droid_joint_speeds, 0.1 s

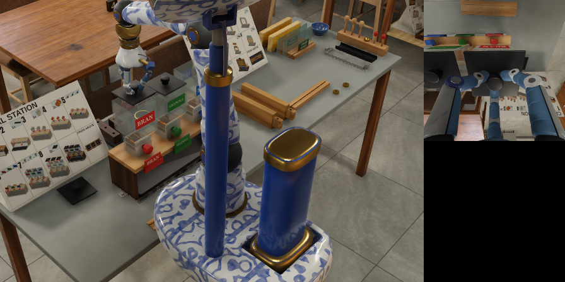R joints 23 7 21 100 -3 73 -61, 456 -31 403, 0 -1 -100, 50 86 -1, 23, tips 0 -19 146, 18 10 145, -17 10 145. Torso joints 586. Base. Camera -711 868 1342, 53 -58 -62, -73 -69 1

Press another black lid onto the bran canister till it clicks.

[-0.02, 0.03, 0.00, -0.02, -0.01, 0.00, 0.11, 0.94, 0.000, 0.000, 0.000, 0.000, 0.000, 0.000, 0.000, 0.000, 0.000, 0.000, 0.000, 0.000, 0.00]
